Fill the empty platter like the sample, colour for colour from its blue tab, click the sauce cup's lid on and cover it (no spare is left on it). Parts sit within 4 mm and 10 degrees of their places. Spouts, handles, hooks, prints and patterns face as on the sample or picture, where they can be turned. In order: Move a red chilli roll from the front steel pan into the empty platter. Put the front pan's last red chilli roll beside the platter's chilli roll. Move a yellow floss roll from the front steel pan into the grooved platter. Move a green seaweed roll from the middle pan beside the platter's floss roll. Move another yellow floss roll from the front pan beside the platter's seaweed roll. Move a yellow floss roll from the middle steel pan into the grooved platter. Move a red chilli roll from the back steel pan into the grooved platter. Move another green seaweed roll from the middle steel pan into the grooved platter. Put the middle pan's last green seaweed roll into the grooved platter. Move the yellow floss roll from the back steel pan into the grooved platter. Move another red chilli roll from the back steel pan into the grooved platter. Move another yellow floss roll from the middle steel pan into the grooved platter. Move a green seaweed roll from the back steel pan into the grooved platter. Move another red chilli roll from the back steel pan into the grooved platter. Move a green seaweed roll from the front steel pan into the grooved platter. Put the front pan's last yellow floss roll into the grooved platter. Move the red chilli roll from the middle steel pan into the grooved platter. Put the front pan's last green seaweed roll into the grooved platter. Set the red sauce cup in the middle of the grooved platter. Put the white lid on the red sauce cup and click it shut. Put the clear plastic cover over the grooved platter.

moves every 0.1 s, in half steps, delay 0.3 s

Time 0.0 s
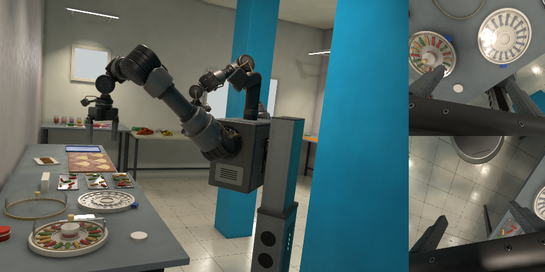C507 R492554649500600500451500413110e549460679 L407555555500600500549500587110e449483509

hold
R500496500 L500496500
R500488500e500488500 L500488500e500488500
R500476500e498474501 L500476500e500476500
R500464500e498462501 L500464500e499464498
R503456500e502456499 L502454499e500456500
R503446500e506452498 L501444502e503450503
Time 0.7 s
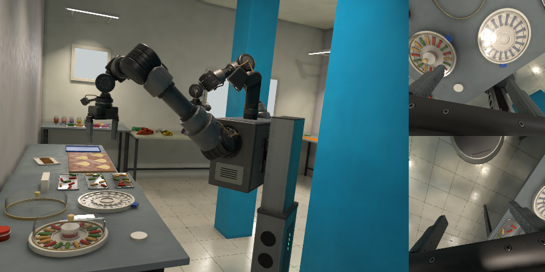C507 R492552649500600500451500413110e549459678 L407554555500600500549500587110e449482509

R500446500e504454499 L501446502e503450503
R500452500e500456500 L500454500e501456502
R500458500e500458500 L500458500e500458500
R500458500e500458500 L500458500e500458500
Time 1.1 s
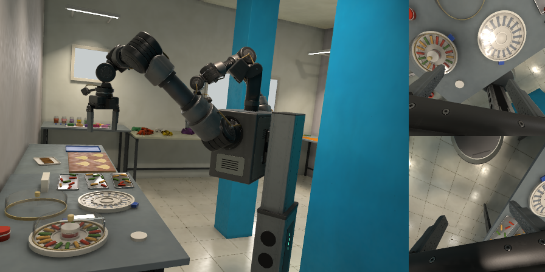C507 R492542649500600500451500413110e550450678 L407543555500600500549500587110e449473509

R500456500e500458500 L500456500e500458500
R500458500e500458500 L502458499e499458498
R500458500e500458500 L502458499e500458500
R501460502e500460500 L500460500e500458500
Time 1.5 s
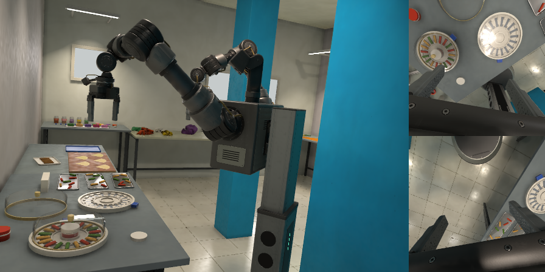C507 R492532649500600500451500413110e550441678 L407534555500600500549500587110e449464509

R500458500e500458500 L500460500e500458500
R500460500e498458501 L500460500e499458498
R500460500e498458501 L500458500e499458498
R500458500e500458500 L500458500e500458500
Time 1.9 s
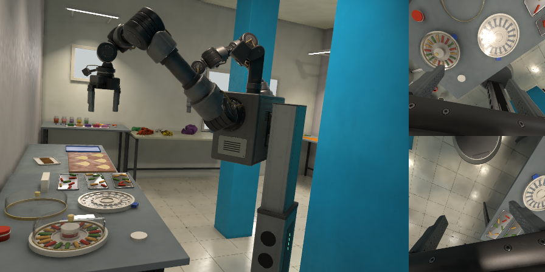C507 R492524649500600500451500413110e550432678 L407525555500600500549500587110e450455509

R500456500e502458499 L501456502e500458500
R502460499e500458500 L501458502e500458500
R503468500e496460501 L500466500e497462497
R500478500e494468502 L500480500e496472495
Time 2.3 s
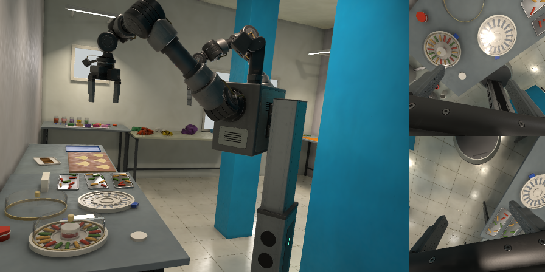C507 R492515649500600500451500413110e550423678 L407517555500600500549500587110e449446509

L500492500
hold
hold
hold
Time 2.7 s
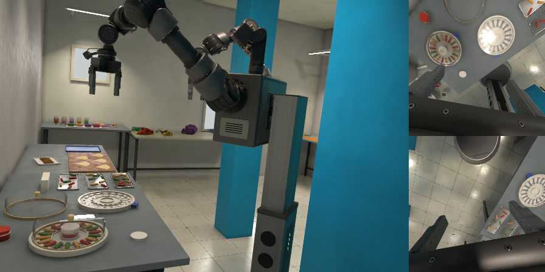C507 R492509649500600500451500413110e549415678 L408511555500600500549500587110e449439509

hold
B501500501
B507500510
B519500527
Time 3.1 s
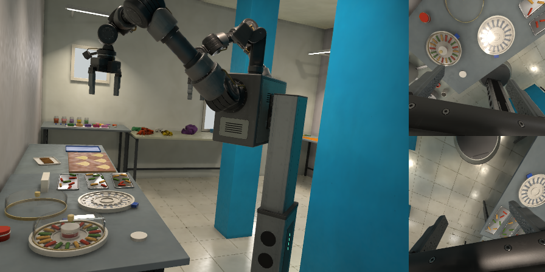C507 R492509649500600500451500413110e549415678 L407511555500600500549500587110e449438509

L496502498 B532501546
B541502558
L485508497 B545503563
R492500496 B545503562
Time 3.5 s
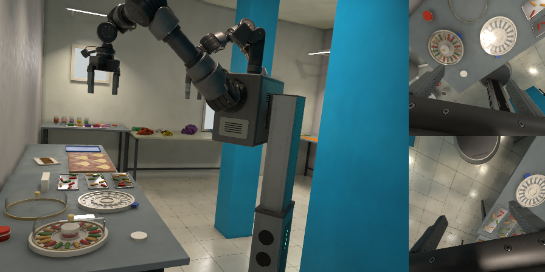C507 R489508648499600500454500411110e543415680 L407510552499600500546500589110e448438507

B538502553
B528501538
R514496501 L513492503 B514501520
B504500509
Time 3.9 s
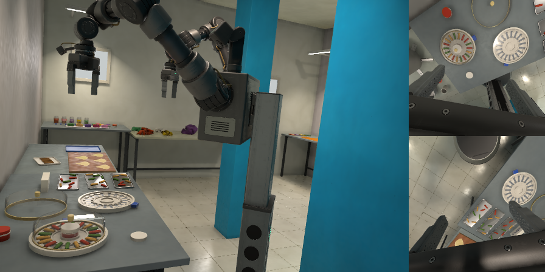C507 R456509640500600500473500404110e510415682 L395511529501600500528500596110e448439495

R511498507 L509494508 B499500510
B499500521
L500500497 B500500533
R494500492 B500500543
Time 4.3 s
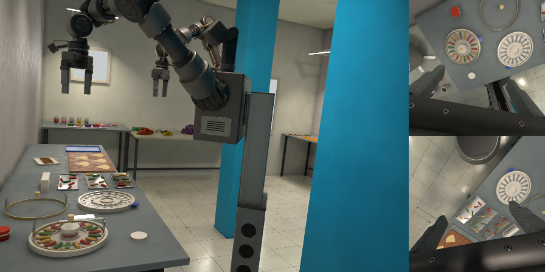C507 R449509637500600500478500402110e496415681 L395511522500600500522500598110e448438490

R495500491 L497504490 B500500551
B500500559
B500500567
B500500572
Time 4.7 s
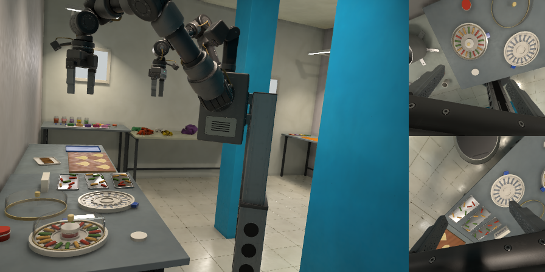C507 R445509628500600500488500401110e489415677 L403511509500600500512500599110e457438483

L503498500 B500500576
R499500498 B500500580
B500500582
B500500583
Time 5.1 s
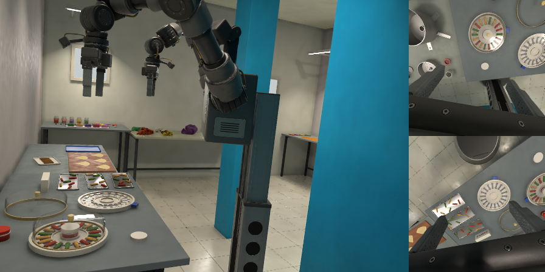C507 R441509609500600500508500400110e474415667 L423510484500600500492500600110e480438470

B500500583
B500500580
B500500577
B500500573
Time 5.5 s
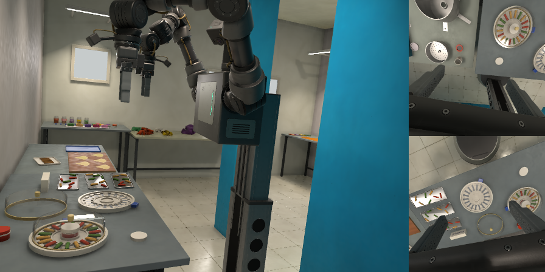C507 R440509585500600500532500405110e459415650 L453511459500600500468500595110e511439460

B500500567
B500500560
B500500552
B500500542
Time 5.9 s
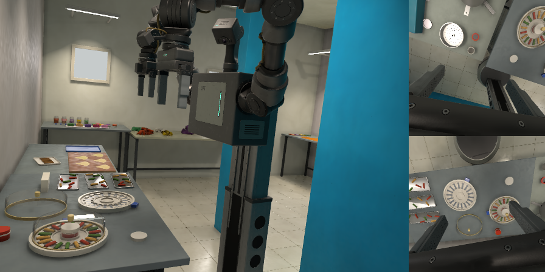C507 R444509564500600500552500414110e448415631 L485510444500600500448500586110e542438458

R498500504 L497498503 B500500533
B500500523
L494500502 B500500512
R497500503
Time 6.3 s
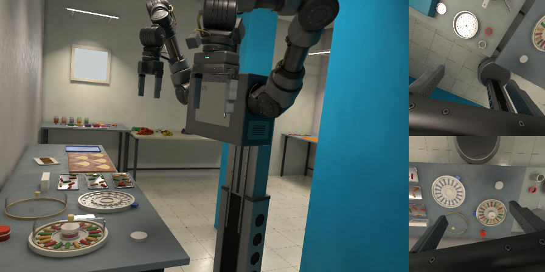C507 R450509551500600500564500423110e443415616 L507510438500600500437500577110e563439460

hold
hold
hold
hold
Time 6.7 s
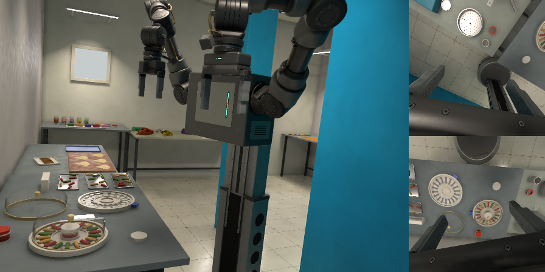C507 R451509549500600500566500425110e442415612 L511511438500600500434500575110e569438461

hold
hold
hold
R491510505500510500460e479510499
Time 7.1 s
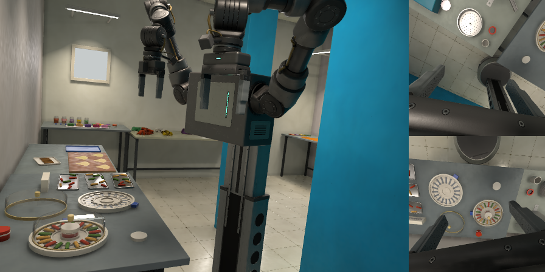C507 R451509549500600500566500425110e442415613 L511510438500600500434500575110e569438461

R482522510500522500460e456522497
R468536518500532500460e436534498
R457548523500538500460e433538501
R452556524500538500460
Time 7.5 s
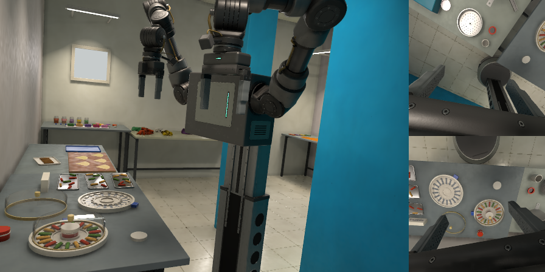C507 R450510550500600500562500422100e441416613 L511510438500600500434500575110e568438461

R451558525500538500460
R452558527500538500470
R452558527500538500500
R452560527501538502500e445546506
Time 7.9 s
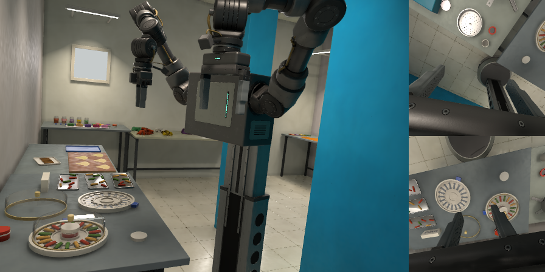C507 R441520554500600500539500408043e428423612 L511511438500600500434500575110e569438461

R451558525500538500500e440554509
R449560526500538500500e435564515
R449560526500538500500e442562517
R452558527500538503500e449560516
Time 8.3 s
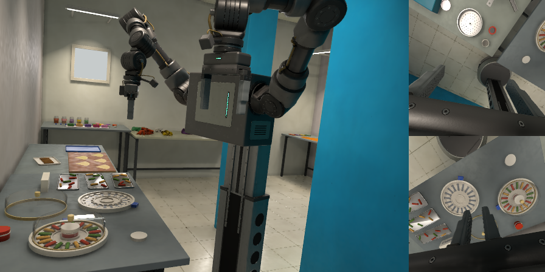C507 R431533560500600500512500401020e417431614 L511510438500600500434500575110e569439461

R452558527500538503500e448566519
R452558527500538500500e454564523
R451558525500538500500e458566524
R451558525500538500500e462568526
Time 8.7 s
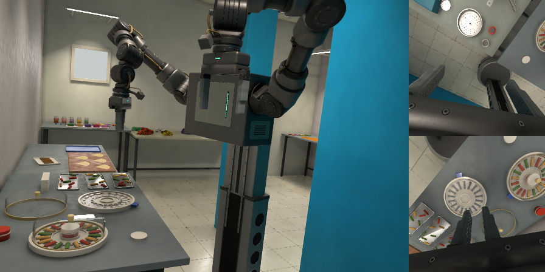C507 R420545565500600500484500401020e405444617 L511510438500600500434500575110e569438461

R449560526500538500500e468564527
R449558526500538503500e472560529
R452558527500538503500e473566530
R452558527500538500500e477564529
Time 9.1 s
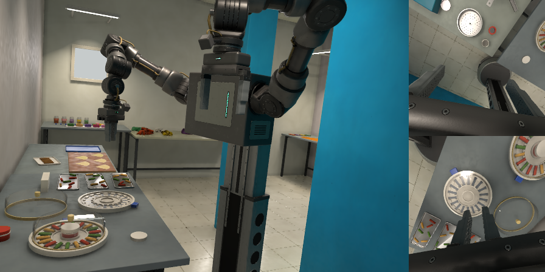C507 R411556570501600500461500408020e395459622 L511511438500600500434500575110e569438461

R451558525500538500500
R451560525500538500500
R451560525498540501500e488554526
R452556524500538503500e487560529
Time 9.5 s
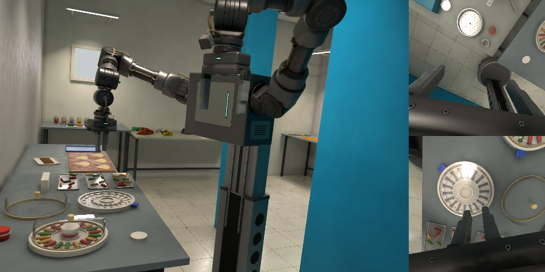C507 R401569575500600500437500422020e390472629 L511510438500600500434500575110e569439461

R457552523501536502500e491550523
R467542520500534500500
R476528512498528501500
R488512505498516501500
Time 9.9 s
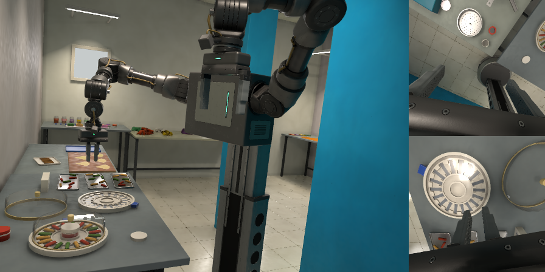C507 R389583581500600500416500446020e387483634 L511510438500600500434500575110e569438461

hold
R501500502
hold
hold
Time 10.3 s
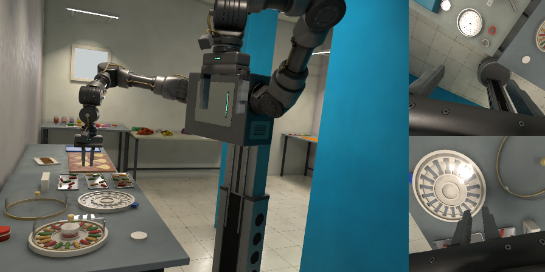C507 R385588583500600500408500461020e386489636 L511510438500600500434500575110e569438461

R505504512500504500500
R506510526500510500500
R511520545500514500500
R515526563500516500500e506534560
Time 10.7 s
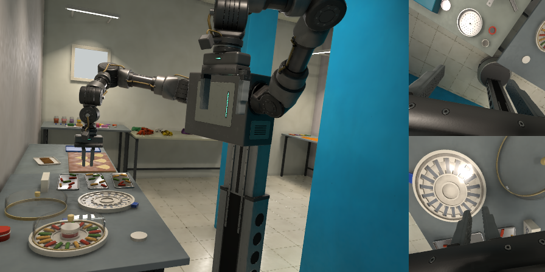C507 R385588583500600500408500461020e386489637 L511510438500600500434500575110e569438461

R518532578500518500500
R520536590500518500500
R520538593500518500500
R523538590502518499500
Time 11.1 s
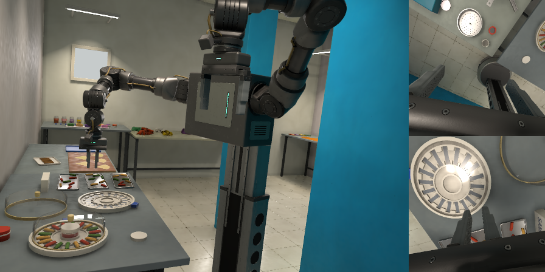C507 R387593594500600500404500471020e387492645 L511511438500600500434500575110e568439461

R523538590502518499500e532534585 Le500498500
R521538591500518500500
R521538591500518500500
R523538593500518500500
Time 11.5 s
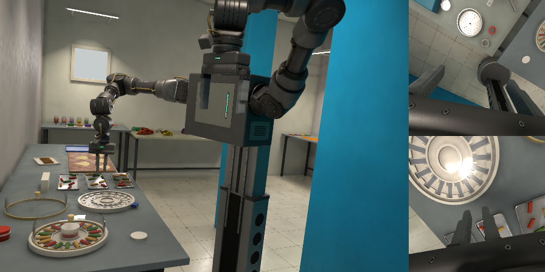C507 R392601613500600500401500484020e391499663 L511510438500600500434500575110e568439462

R523538593500518500500
R521538591500516500500
R520538590500516500500
R521536589500518500500
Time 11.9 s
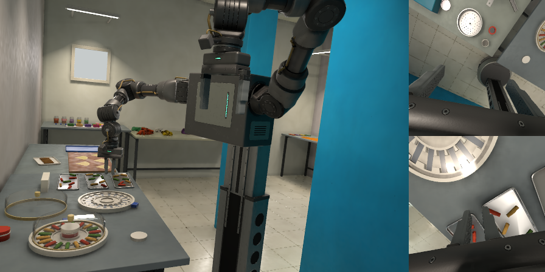C507 R395608630500600500400500495020e399505681 L511510438500600500434500575110e568439462

R519534583500518500500
R517530571500518500500
R512522552501516502500
R509514536501512502500
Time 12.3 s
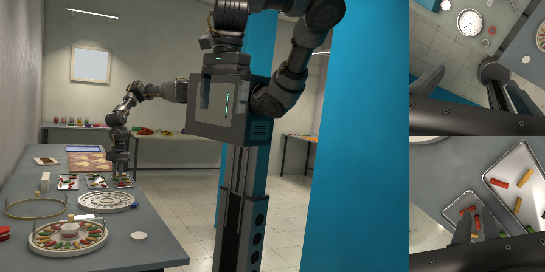C507 R400617652501600500400501510020e410506695 L511510438500600500434500575110e568439462

R503506516
R501502504500502500500
R500500500
hold
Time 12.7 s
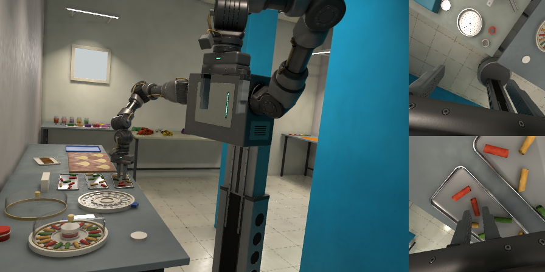C507 R403621662500600501402500520020e416506701 L511510438500600500434500575110e568439462

R500502500
R502512496
R504524492498498501500
R503530495
R502528499
R500516500
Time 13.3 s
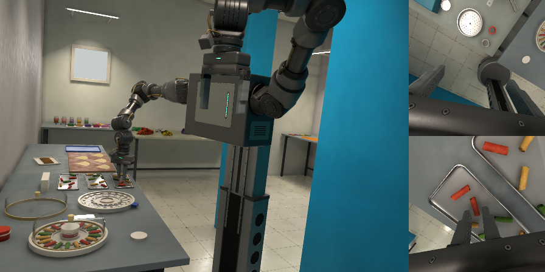C507 R403622662500600500402500520020e415506701 L511510438500600500434500575110e568439462

hold
R502500499
R502500499500500500490
hold
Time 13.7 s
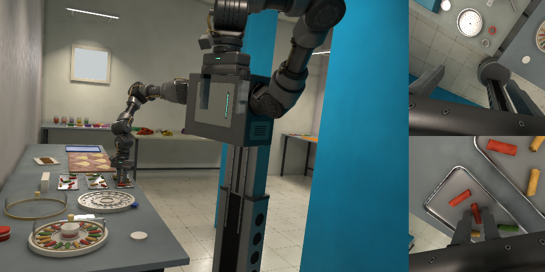C507 R403627661500600500402500519020e412508697 L511510438500600500434500575110e568439462

hold
hold
R500498500
R500486500
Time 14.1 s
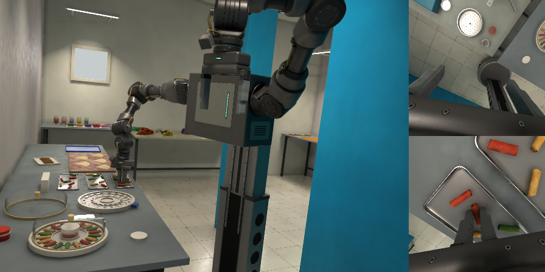C507 R403628661500600500402500519011e412508697 L511510438500600500434500575110e568439462

R500472497
R504458483500510500500
R510452468500522500500
R516464450500530500500
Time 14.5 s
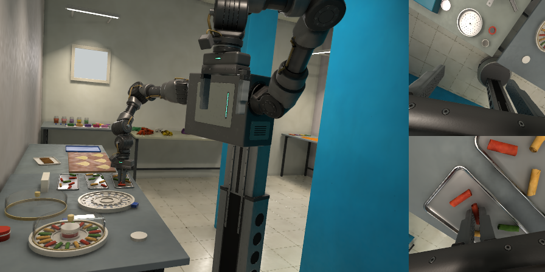C507 R403627661500600500402500519010e413507698 L511510438500600500434500575110e568439462

R519480438502534499500
R519492429502534499500
R521498428500536500500
R521500431500536500500
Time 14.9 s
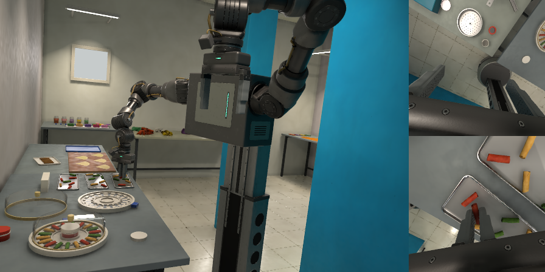C507 R405618655499600500405499532010e414506699 L511510438500600500434500575110e568439462

R522500430500536500500e459524441
R522500430500536500500e461526437
R524502431500538500500e460522429
R520500427500538500500
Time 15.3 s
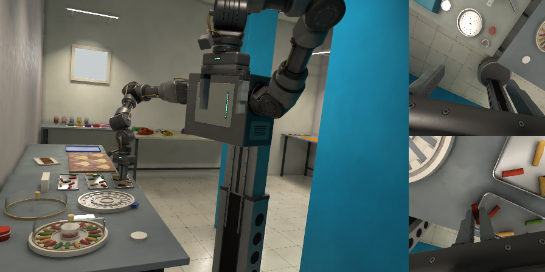C507 R409617640500600500416500555010e405509688 L511511438500600500434500575110e568439462

R519498429500536500500
R521500431500536500500
R522500432500536500500
R521500431500536500500
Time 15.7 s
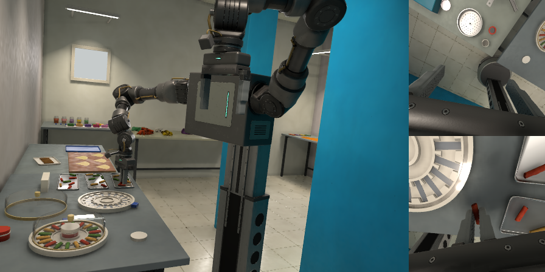C507 R414617627500600500432500573010e396514674 L511510438500600500434500575110e569438461

R521500431500536500500
R521502431500536500500
R521504428500538500500
R522508430500538500500e493516413
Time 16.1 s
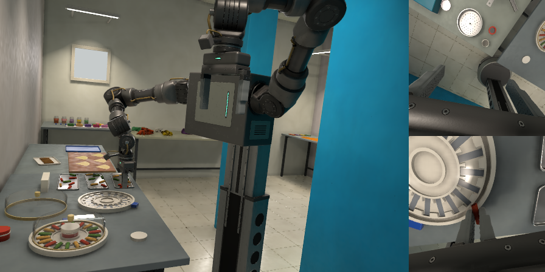C507 R419617610500600500456500590010e390518656 L511510438500600500434500575110e569438461

R522512435500536500500e498516419
R515514449500532500500e500512438
R511512463500526500500
R506506482500514500500
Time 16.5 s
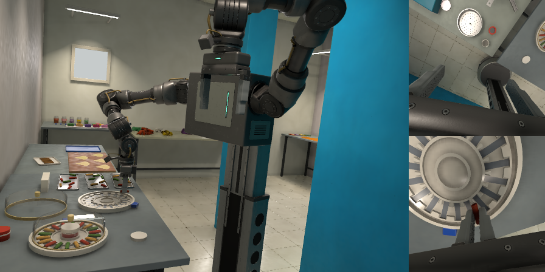C507 R422618597500600500478500597010e388522638 L511510438500600500434500575110e569438461

hold
hold
hold
hold
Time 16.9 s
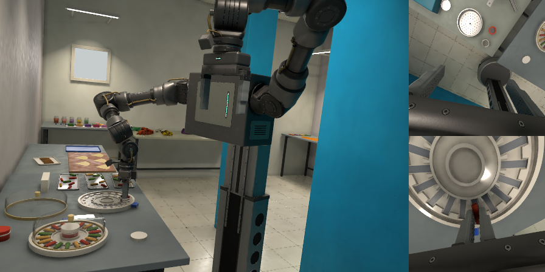C507 R426620587500600500499500600010e389524627 L511511438500600500434500575110e569438462

R499508498
R497518497
R497522500
R498518501
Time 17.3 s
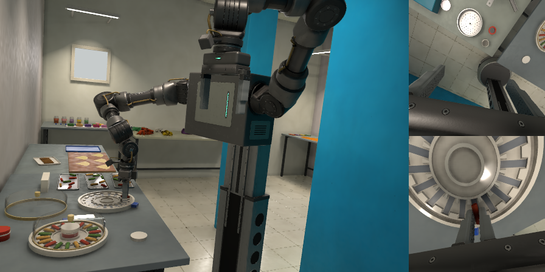C507 R426620587500600500499500600010e389524628 L511510438500600500434500575110e569438462

R500512500
R502508499498502501504
hold
R501500502500500500500
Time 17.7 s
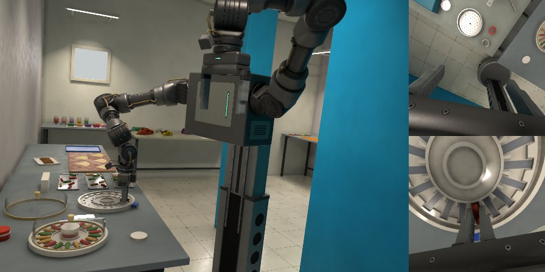C507 R425624587500600500499500600010e389527628 L511510438500600500434500575110e569438462

hold
R498498501
R500486500
R500472503
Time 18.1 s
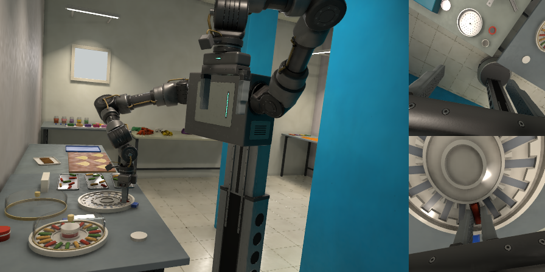C507 R425625587500600500500500600014e390527628 L511510438500600500434500575110e569438462

R494464521500498500500
R487464547500496500500
R479474572500496500500
R476488587500494500506
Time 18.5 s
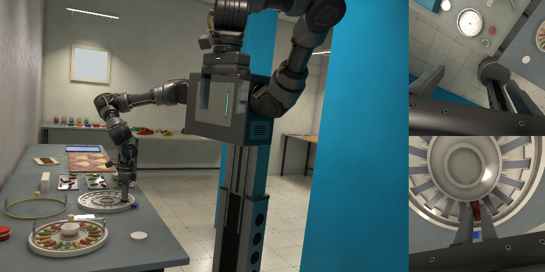C507 R425621588500600500499500600014e389525628 L511510438500600500434500575110e569438462

R474498594500494500500
R473500595500494500500
R473500593500494500500e528472615
R473498593500494500500
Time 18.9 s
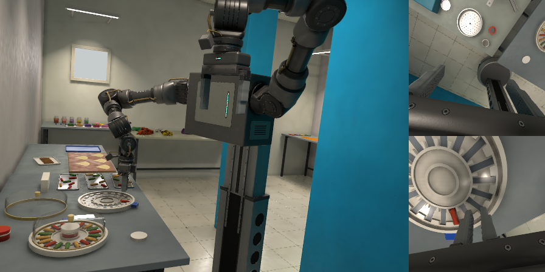C507 R421617603499600500495500600015e389520644 L511510438500600500434500575110e569438461

R473500593500494500500
R474500594500494500500
R474502594500494500500
R473506593500494500500
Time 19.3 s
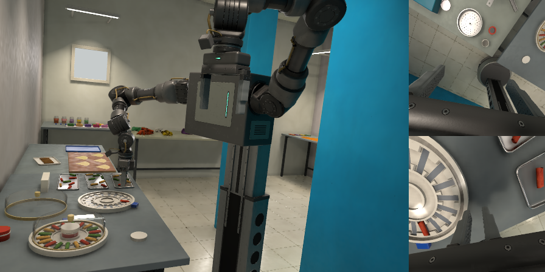C507 R416617620499600500492500600020e394515668 L511510438500600500434500575110e569438461

R476512584500494500500
R479514572500494500500
R485514554500494500500
R490512535500496500500
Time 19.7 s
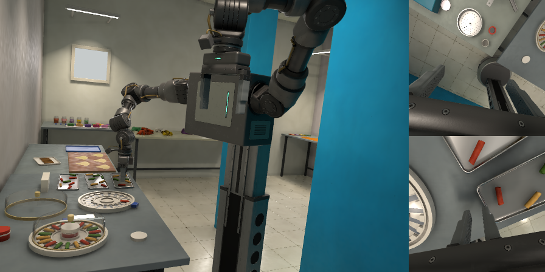C507 R410618640500600500487500599020e405510689 L511510438500600500434500575110e569438461

R494508518
hold
hold
hold
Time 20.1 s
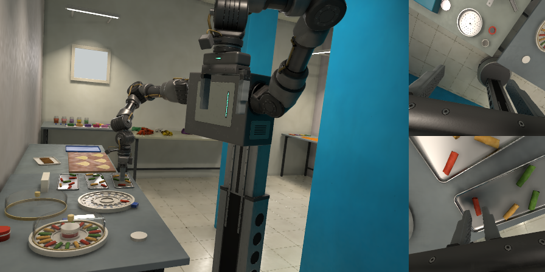C507 R406621652500600500483500599020e411507696 L511510438500600500434500575110e569438461

R500514497
R499528496
R499532496
R499528496
R500516500
